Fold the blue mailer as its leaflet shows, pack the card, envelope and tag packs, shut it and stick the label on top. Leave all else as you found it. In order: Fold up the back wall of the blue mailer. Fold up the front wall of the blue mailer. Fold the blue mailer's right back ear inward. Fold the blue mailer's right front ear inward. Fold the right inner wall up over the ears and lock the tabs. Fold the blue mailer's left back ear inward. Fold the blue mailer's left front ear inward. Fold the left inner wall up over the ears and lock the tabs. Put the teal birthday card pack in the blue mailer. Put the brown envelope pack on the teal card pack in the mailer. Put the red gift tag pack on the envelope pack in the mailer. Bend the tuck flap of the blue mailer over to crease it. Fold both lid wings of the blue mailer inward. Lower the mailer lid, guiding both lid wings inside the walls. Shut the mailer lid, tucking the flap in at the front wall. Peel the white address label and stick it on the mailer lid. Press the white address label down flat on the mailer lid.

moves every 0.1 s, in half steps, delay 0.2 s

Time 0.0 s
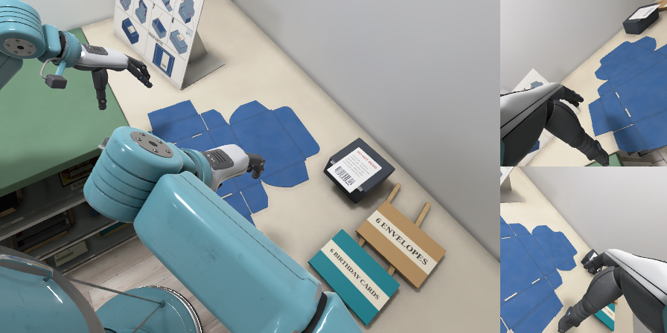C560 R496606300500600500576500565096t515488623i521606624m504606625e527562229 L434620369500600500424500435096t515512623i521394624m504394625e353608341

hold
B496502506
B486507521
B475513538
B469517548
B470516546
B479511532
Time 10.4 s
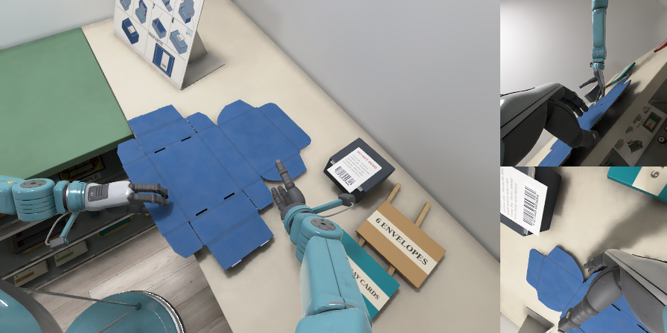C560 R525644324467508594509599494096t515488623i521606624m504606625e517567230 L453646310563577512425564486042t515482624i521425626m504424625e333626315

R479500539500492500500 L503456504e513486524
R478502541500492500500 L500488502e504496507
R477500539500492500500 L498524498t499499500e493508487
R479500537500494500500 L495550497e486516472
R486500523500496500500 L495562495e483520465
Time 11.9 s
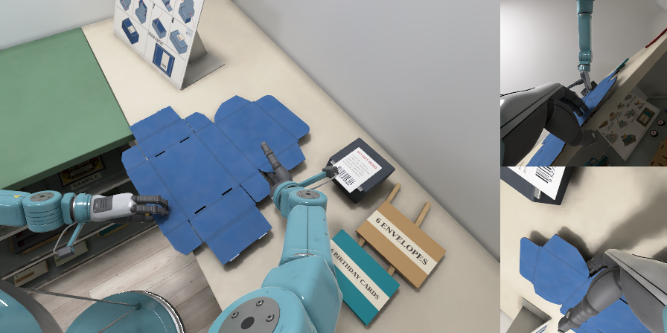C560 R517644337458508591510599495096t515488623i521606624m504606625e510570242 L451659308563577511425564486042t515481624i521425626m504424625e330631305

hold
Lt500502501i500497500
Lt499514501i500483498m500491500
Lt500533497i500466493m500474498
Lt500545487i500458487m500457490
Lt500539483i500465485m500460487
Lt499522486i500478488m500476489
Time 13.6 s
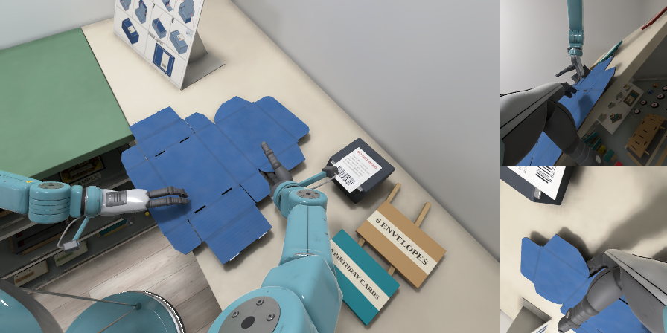C560 R517644337458508591510599495096t515488623i521607624m504606625e510570242 L453661310538592509411539478096t515536606i521370607m504370608e340627318

L505530503
L500534500499498504500
L498536500e499504494
R491500496507494495500 L498534500
R473498487518482486500 L496528501m500504503
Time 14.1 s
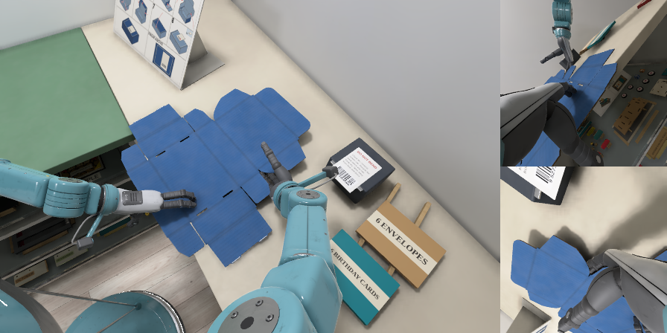C560 R517644337458508591510599495096t515488623i522607623m504606625e510571242 L454668310522597506406523474096t515536606i521369606m504366606e350626322

R462494481526478478500 Li500503502m500506504
R460486482529482470500i499497501 Li500504503m500507505
R460482482527488464500i499496501m498498500 Li500505504m501508506
R460480482525490462500m497497500 Li501505504m501508506
R459484480523490461500i499495501 Lm501508507
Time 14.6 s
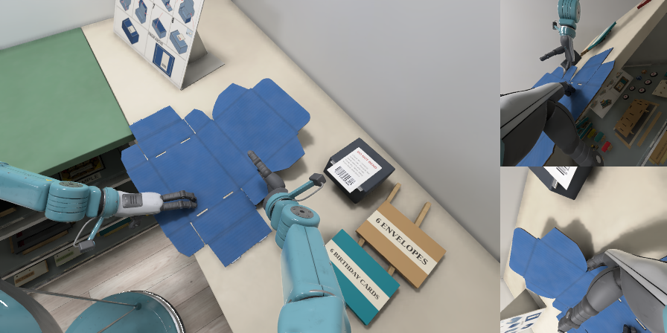C560 R511642333448502585529594516096t515488623i522608623m506609625e515573233 L454669310525597507407526474096t515536606i521368605m504366605e349626321

R459486480520490459500i499495502m497496501 L498520500i501505503m501509506
R459488480520488459500i498492503e504566436 Li501505503m501509506
R459492480518488458500i498491502m498495501e494578438 Lm501509506
R463496479518488458500i499490502e484578442 Li500504503m501509506
R463498479518486458500i499492502m499496501e478574449
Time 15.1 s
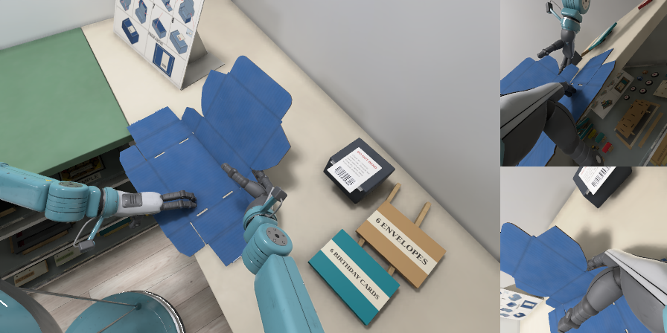C560 R501638326442508581562569538096t515488623i521604625m503607625e519590213 L454669310525596508407527474096t515536606i521370606m504368607e349627321

R463504479518486458500i500493502e470576453 Lm501509507
R465508476516484456500i500492502e462578453 Lm501510507
R465512476516484456500i501491502m500497500e456576456
R464516474516484456500i501491502e453568460
R463520469514482456500e455558458 Lm501511506
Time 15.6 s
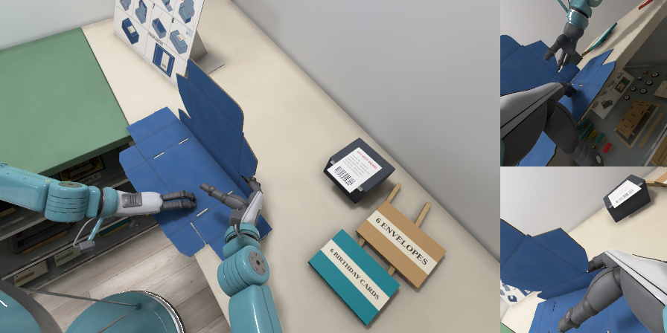C560 R493640320438521575577534554096t515488623i520597626m503605626e511609200 L454669310526596508407527474096t515536606i521371607m504368607e349627321

R457524460509480455500m500499500e460546455
R452532454505480462500i500496501m501500500e469530457 Li501503503
R452542453501480473500e482514463 Lm501511507
R462540463497482484500i500499500e493502475
R480526480i500499500 Li500502502
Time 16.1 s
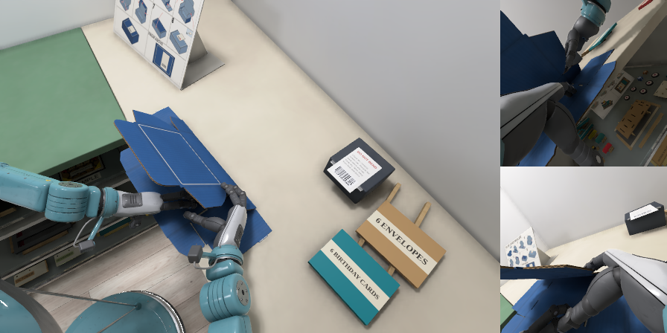C560 R483647310437537568574504567096t515488623i521593627m504608625e503619191 L454668310526596508407527474096t515536606i522371607m504369608e349627321

R488516492i500498500m498491502 Lm500511506
Ri499498500m497488503 Li499501501
Rm497486503 Lm499511506
Rm496485503 Li499501500
Ri499496501m496483503
Ri499497500m495482503 Li499500500
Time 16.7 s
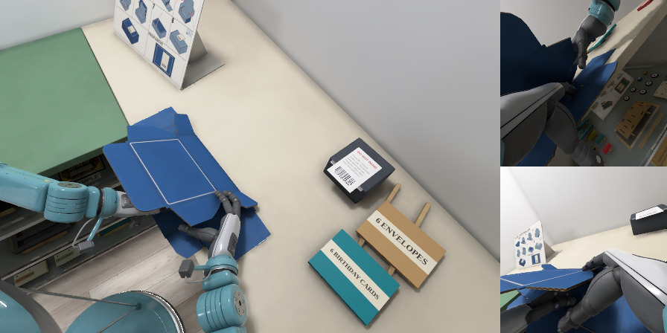C560 R481650307436540565571499571096t515488623i521597626m507614623e502619188 L454668310526596508407527475096t515536606i522371608m505369608e348627321

Ri499496501m495481503 Li499500500
Rm496481503 Lm499510506
Ri500498500m496480503 Li499500500
Ri500498500m496479503 Lm498510506
Rm496479503
Ri500497501m496479503 Li499499499m498510505
Rm496478503
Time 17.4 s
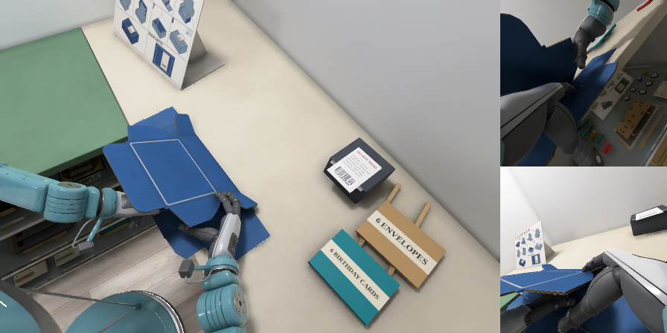C560 R481649307436541565571499571096t515488623i520595626m505610624e502619188 L454668310526596508407527475096t515536606i521371608m505370608e348627321

Ri501509498
Ri501512497m496479502
Rm496479502 Li501500500m497509506
Ri500505499
Lm497508507
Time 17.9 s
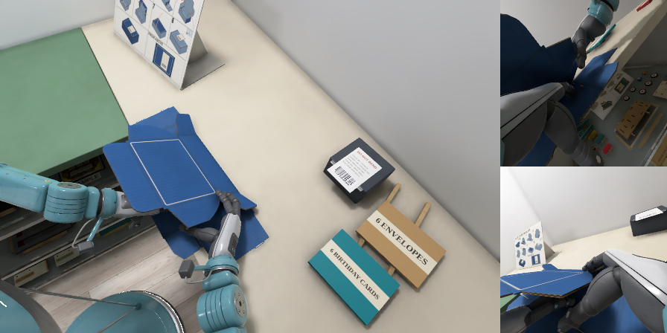C560 R481649307436541565571498570096t515488623i521603625m504608625e502619188 L454668310526596508407527475096t515536606i520370607m505371607e348627321

hold
hold
hold
R507500527492506500500m496485501e495510524 Lt500496505i500505505m501509507
R527486556491512494500e484522544 Lt500490509i500510509m501512510
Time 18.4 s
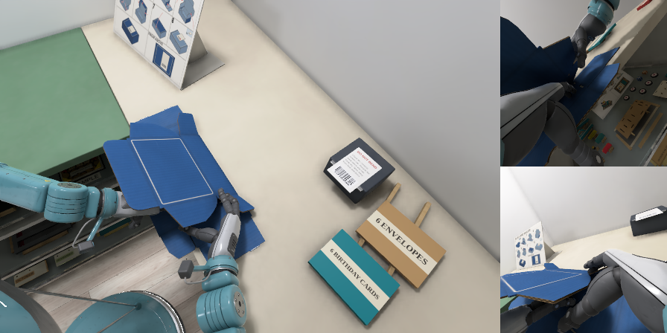C560 R481649307436540565571498570096t515488623i521606624m504603626e502619188 L454669310526596508407527475096t515536606i521370607m503368607e349627321

R547490564487512484500m497492500e483522556 Lt500488509i500513510m501514511
R563504559484512473500m498500500e483516558 L496522503t500490507i500516512m501516511
R565520552481514467500m501508499e482514561 L496510509t500493504i500518512m501517511
R556530546482516469500m503514499e473518558 L495496515495500515500i500521512m501518510
R521530524487512476500m504513499e438544537 L495486515496500511500t500497501i499524511m500520510
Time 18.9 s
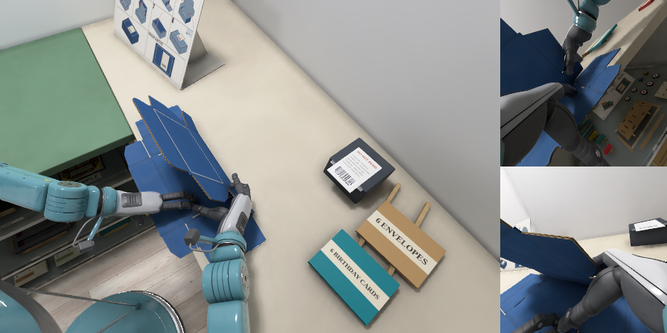C560 R490648318448553567576494564095t515488623i521606624m500590627e498623198 L454668310527596508407528474096t515525616i521373612m503370612e349627321

R486526503492508481500m503509499e372578522 L496482509497500505500t500498501i499523508m500518508
R480530480493506487500e363572507 L497484495500502492500t500497502m500516505
R493534473e417536492 L500488478505506476500t500496502m500513502
R500524482e473510487 L502488467507506466500t500494504i500507501m500511501
Re495502493 L503488463509506462500t500493503i500506500m500512500
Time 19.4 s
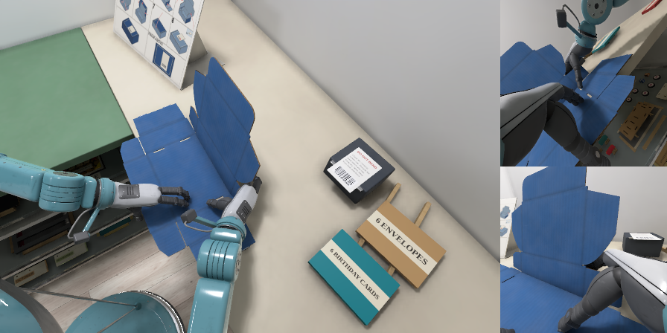C560 R495657322466569564580485558096t516488623i521606624m504606625e475637206 L454662312530595507408531476096t515519620i521401625m504396625e346625322

Rt493500500 L503488465509508462500t500489503i500505500m500511500
R500510498t490499499 L503488465508508460500t501500500i500504500m500505500
Rt489499499 L503492473506506470500t501500500i500501500m500499500
Rt489498499 L504498487504502487500t501486504i500509501m500502500
Rt488499499 Lt501470505i500517500m500508499
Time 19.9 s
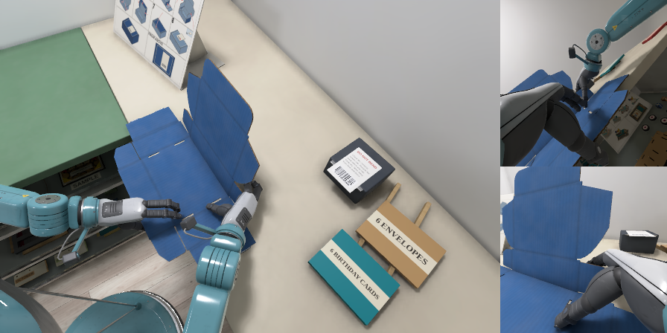C560 R496658320466569564580486558096t521489624i521606624m504606625e475637205 L456658303558580511421559484087t515512623i521409625m504411625e337631309

Rt488499499 L502502502t501462504i500522499m500511499
Rt488496498 L502500502t500469501
Rt488493497 Lt501471496i500515496m500513498
Rt488491496 Lt498509497i500481501m500492501
Rt488489495 Lt498517497i500478501
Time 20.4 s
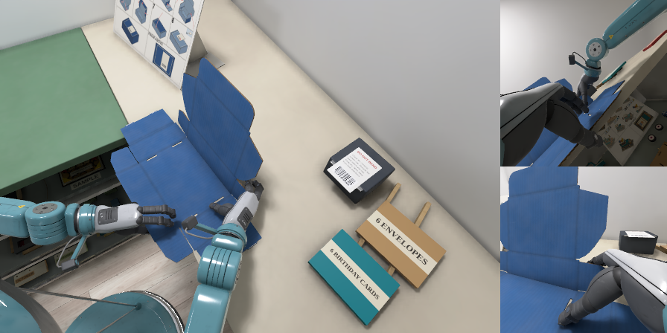C560 R496657320466569564580486558096t517495625i521606624m504606625e475637205 L456658301563577512424564486043t516484627i521432625m504420624e335633304

Rt488488494 Lt497520497i500480501
Rt487489495 Lt498510498
Rt487492495
Rt486495496 Lt499500500
Rt487496497 Lt500497500
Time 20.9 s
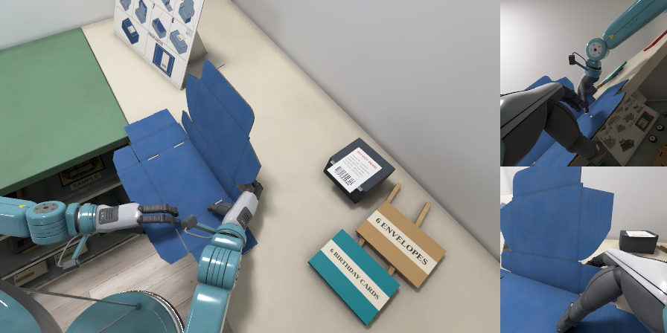C560 R496657320466569564581486558096t516486622i521606624m504606625e475637205 L456658301563577512425564486075t515502623i521412625m504412625e336633304

Rt487497497 Lt500496500
R495508497t488498498 Lt500494501
R496494499t488499498 Lt500494501
R496492499 L511500502t500494501
R498496498t493498498 L524500499t500494500
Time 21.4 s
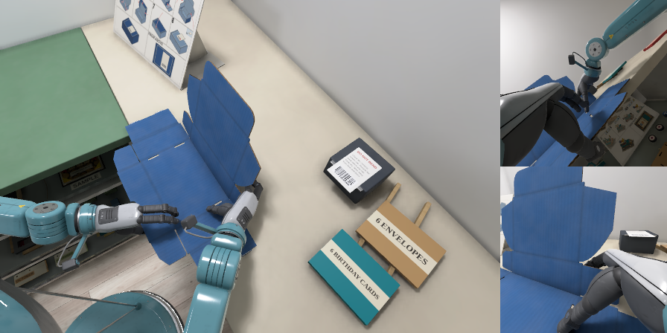C560 R496657320466569564581487558096t514485622i521606624m504606625e475637205 L456658301563577512424564486073t515500623i521412625m504412625e336633304

Rt497499499 L534500495t500494500
Rt500499500 L536498495
R496508501t502499500 L526498497t499496500
R496514501t504499500
R496522501t506500501 Lt499496501
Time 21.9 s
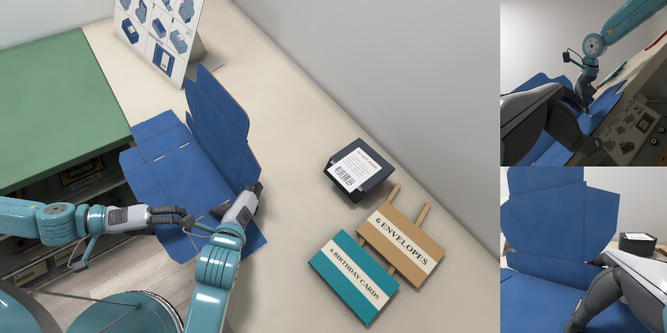C560 R496655320467569564580485558096t506486621i521606624m504606625e475637205 L463658300563577512425564486068t515494623i521412625m504412625e343635304

R494526501t506500501 L502500502t500496501
R492526502
R492522502t503500500 Lt501494501
Lt501493501
Rt499500500 Lt502493501
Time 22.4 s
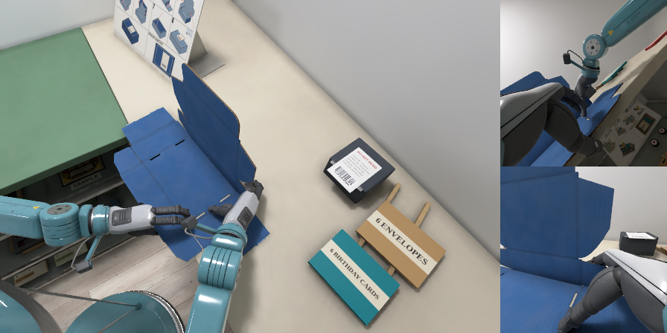C560 R496657320466569563580485559096t515487623i521606624m504606625e476636205 L463658300563577512424564486069t514496624i521412625m504412625e343635305

Lt502493501
Rt495497499
Rt494497498 Lt501493500
Rt493496498i499499500
Rt492496497 L499488506500492500500
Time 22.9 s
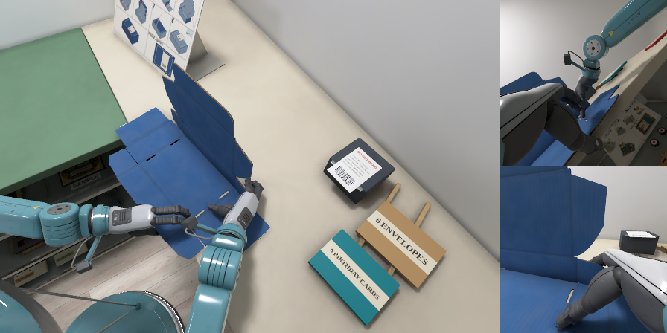C560 R496657320466569563580486558096t520490624i521606624m504606625e476637205 L463658300563577512424564486068t516495624i521412625m504412625e343635305

Rt494495498 L492470512500480500500
Rt495494497 L495456517498476502500t499495501
Rt495495498 L506452521498482509500t499496501
Rt487497498 L519452525496492513500
Rt485497497i501500500 L530456527495498517500t498495500
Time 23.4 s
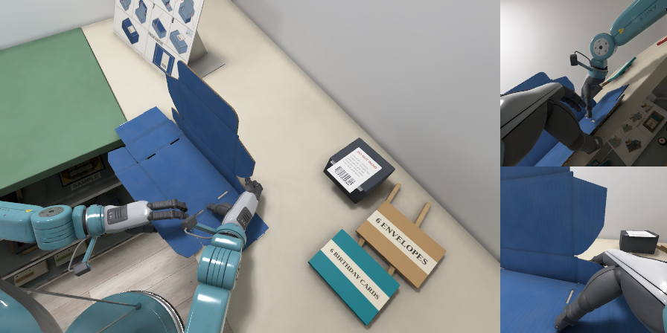C560 R496657320466569564580486558096t522488623i521605624m504606625e475637205 L462653303561577518426564478066t516493624i521412625m504412625e343636301

Rt484497497 L536466529493500518500e565478558
Rt485497497 L541476531493500518500t498496500e565476552
Rt487496497 L544488536495500517500t498493500
Rt490495497 L546498538495500515500t498491500
Rt493494497 L544508536496500513500t498489500
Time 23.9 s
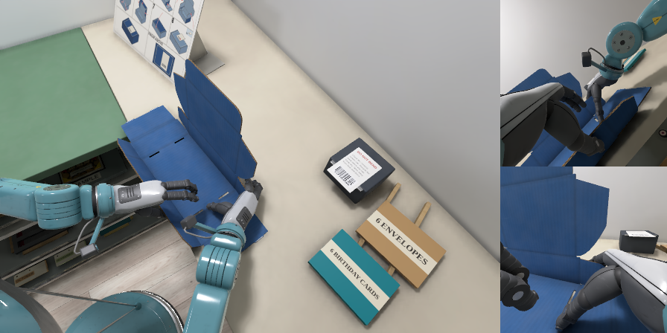C560 R496657321466569564581486557096t519489623i521605624m504606625e475637205 L469645309549586516419551472071t516498624i521412625m504412625e356632313

Rt498493497i500498500 L540518535496500511500
Rt494493496i500497500 L530518527497500507500t499488500
Rt497492497i500497501 Lt500488500
Rt491494497i500496501 L505504505t500488500
Ri499495502
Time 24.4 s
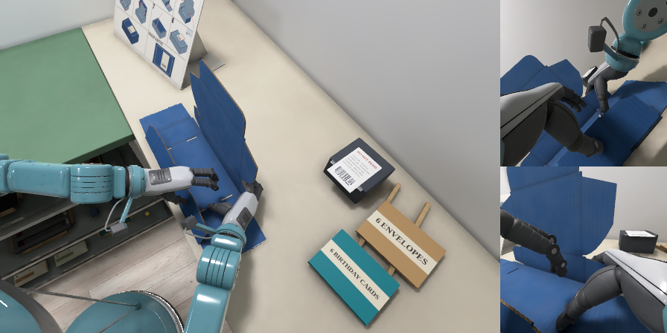C560 R496658320466569564581486557096t520488623i521603624m504606625e475637205 L478648317539591513414541470070t514497624i521412625m504412625e368628318

Rt491494497i499494502 Lt501489500
Ri500495501 Lt502489500
Ri500496501
Lt502488500m500501500
L505502505500508500500t502490500i500506500m500506500
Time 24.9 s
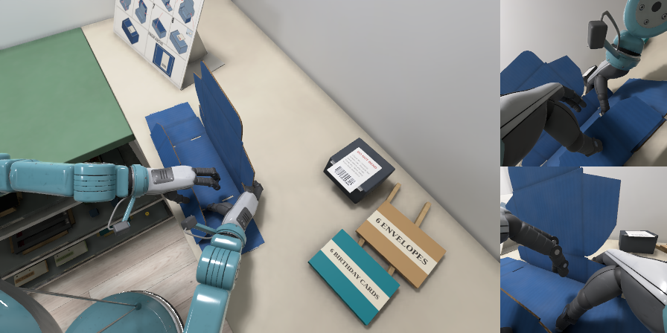C560 R496657320466569564581486557096t519488623i521596626m504606625e475637205 L478648317538591513414541470068t514495624i521412625m504412625e368628318

L507502507500522500500t501486500i500512500m500512500
Rt492493497 L508502511502530500500t501487500i500512500m500512500
Ri500501500 L507502513502534500500t500491500i500501500m500500499
L483498505499522504500t501479498i500507499m500503499
Rt492494497 L447490490497504515500t502466494i500515497m500507498
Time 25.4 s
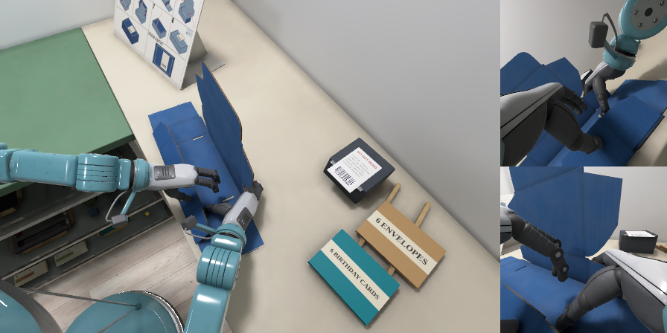C560 R496657320466569564581486558096t519488623i521595627m504606625e475637205 L479648318539592508410540482054t515491624i521422625m504422626e368624324

Rt492495497i500501499 L429496494491492524500t502463490i499521495m500512497e465484521
Rt492496497 L431508514481486528500t501476492m500509498e470478524
Rt492497498i501505499 L442520538471484530500t497521504i500488503m500496502
Rt492498498i501508498 L451524553467482531500t496534508i501483504
Rt492499499i500507499 L457522562463484530500t496535506i501485503
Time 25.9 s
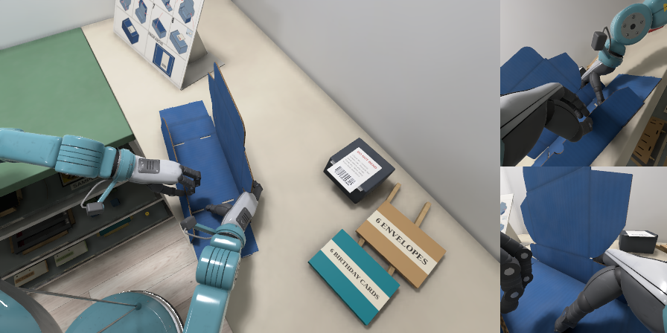C560 R496658320466569564581486558096t520486622i521597626m504606625e475637205 L467647318526597500405526483005t519456617i520440622m504432622e361618331

Rt492501500i500504499 L461516569463484528500t499510501i501496500
Rt492502500 L462512577462484526500t500497499
Rt492503500 L463510579462484524500t501492499i500501500
Rt493504500 L473506558471488516500
Rt493504501 L487502527
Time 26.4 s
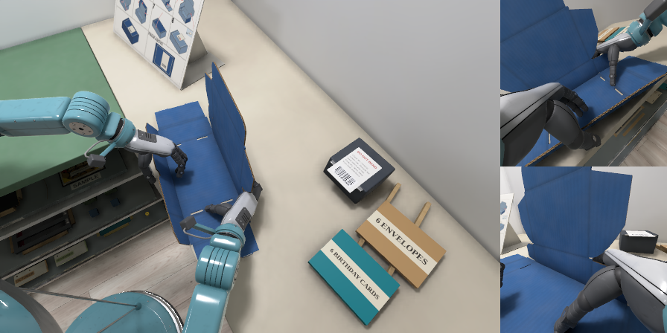C560 R495658320466569564580486558096t520484621i521606624m504606625e475637205 L455652333503595470406492466047t514487625i521424625m504425625e358610338

Rt493505501
Rt493506501 L500502500500500502500
Rt493506501
Rt493507502i500498501m500499500 Lt500501500i500501500
R503500504500502498500t495510503i500492501m500494500e487504507 L502502502t500496500i500505500m500505500
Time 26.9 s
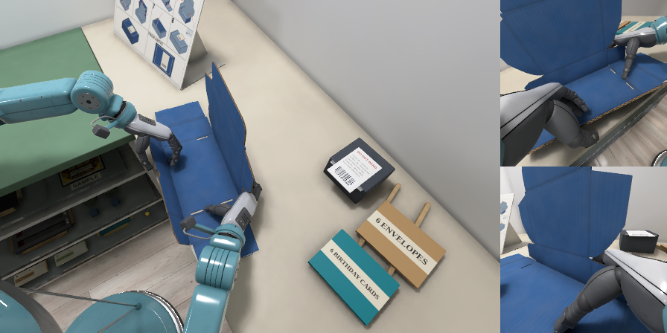C560 R495658320466569564580486558096t520484621i521605624m504606625e475637205 L451652340498591458409481462042t515482624i521425625m504425625e358608339

R504484509500506500500t495515503i500493501m500488500e460510524 L505504503500504500500i500505500
R507474513502508502500t496511502i500502499m500489500e401518555 L505506503498504502500t500496500i500505500m500505500
R504486501500508502500t499506501m500495500e378514561 L502504502498504502500t500496500i500505500m500505500
Rt500501500i500507498e422504538 L500504502i500505500m500505500
Rt500515501i500494501m500495500 L500504502500502500500t500496500i500506500m500505500
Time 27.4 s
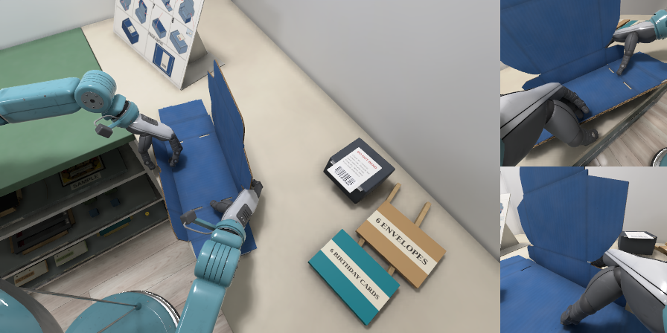C560 R496655322467569564582487556084t515497624i521596627m504596625e465639211 L451653341497590458409480464034t515479624i521430625m504430625e359608339

Rt500502500i500502499m500499500 Lt500496500i500506500m500505500
R500500500i500499499 Lt500496500i500506500m500505500
Rt500501500i500503499m500499500 L500500500t500496500i500506500m500505500
Rt501516500i500497501m500494500 Lt500496500i500506500m500505500
Rt501529498i500491501m500490499 Lt500501500i500506500m500505500
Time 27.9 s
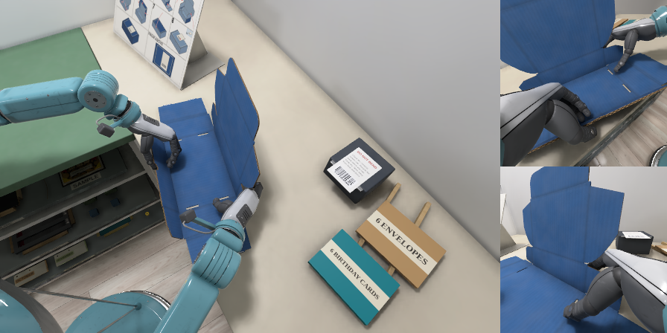C560 R496655321468569565583488554076t515503625i521594627m504593625e455640215 L451654341496590457408479466020t515473624i521439626m504438625e360608339

Rt500493499i501510497m500503500 Li500506500m500500499
Ri501508497 Lt500497499i500503499m500502499
Ri500504497 Lt501483496i499509496m500506498
Ri500497499 Lt503471490i498516492m501510496
Lt503469487i498519490m501512494
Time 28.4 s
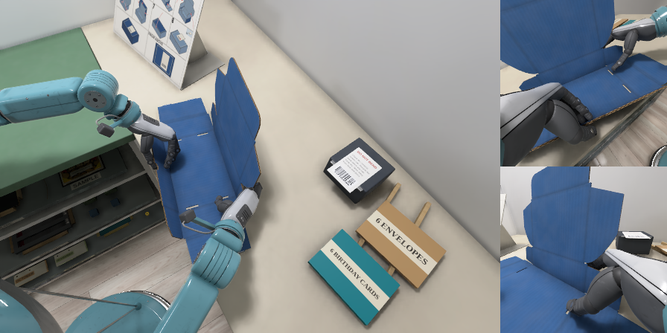C560 R496655321468569565583488554075t515505625i521597626m504592625e455640215 L452654341496590457408479466012t515471624i521447625m504442625e360608339

Lt503475489i500519490
Lt504475489i501520490m500510495
Lt504475488m500511495
R506496491507504496500 Lt502486495i499510495m500505498
R515486473522510489500e502510449 Lt500499500i500499500m501499500
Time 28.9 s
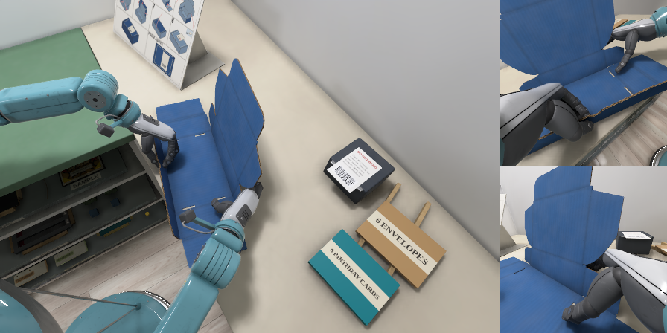C560 R496655321468569565583488554078t515501624i521593625m504593625e455640215 L452653341496590457408480465000t515463622i521451624m504447624e360608339

R521474451538516488500 L498502502500502502500t500501500i500498500m500498500
R525460430551520490500 L498504509498506502500i500498500m500497500
R522450416555522497500 L496506513498510502500t500501500i500498500m500497500
R515444411555520511500 L497506515498510502500t500502500i500497500m501497500
R507444415555514528500 L497508515499510504500t500506500i500489500m500492500
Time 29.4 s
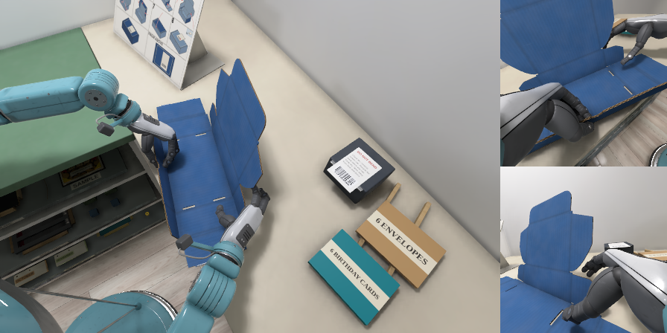C560 R501649312481553583587470539078t515501624i521593625m504593625e453642201 L451654342494590457408479467004t515465623i520448624m504445624e361608339

R501448424553506542500 L497508515499510504500t500508501i501486501m500493501
R499452435552498555500 L497506515499510504500t500507501i501490501
R498458447548492566500 L497504515500510502500t500503501i501497501
R497470466536490556500 L498502511500508502500
R499486484518494529500 L499502506
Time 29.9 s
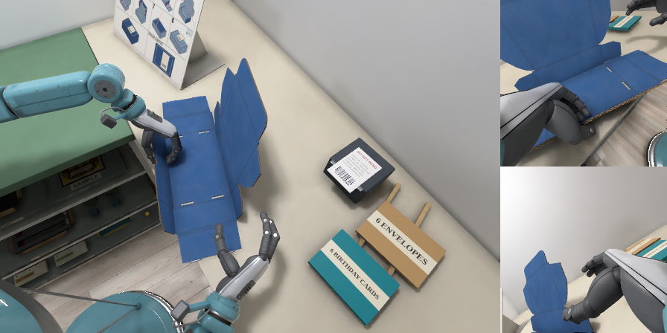C560 R503632290482498598598490518078t515501624i521593625m504593625e453638175 L450655346487589457406475477023t515473624i521435625m505436625e365606340

L500500502500502500500t500497500
L500500500t500493499i500503499m500501500
Lt501489498i499506498m500503499
R499494496508496519500 L502502502500502500500t502482495i499511497m500507498
R499484486522488551500 L507506505500506500500t502476490i499516494m500511495
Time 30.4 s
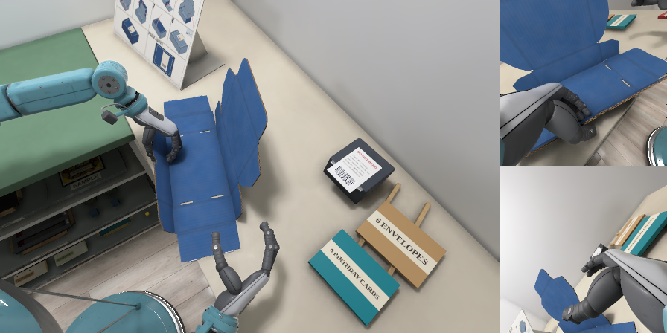C560 R503628287481483597598507521078t515501624i521593625m504593625e455637172 L449656347485589457405475480021t515471624i521436625m505435625e366606340

R502478479533482575500 L509508506500510502500t502478490i500516493m500512494
R504480481536478587500 L509508504500512502500t501481491i500515493m500512495
R505484487532478589500 L507510503500510500500m500510497
R506486491530478590500e550476474 L502512502t501481491i498515494
R505488495528478588500e527488484 L500514502t500479491i497515494m500508497
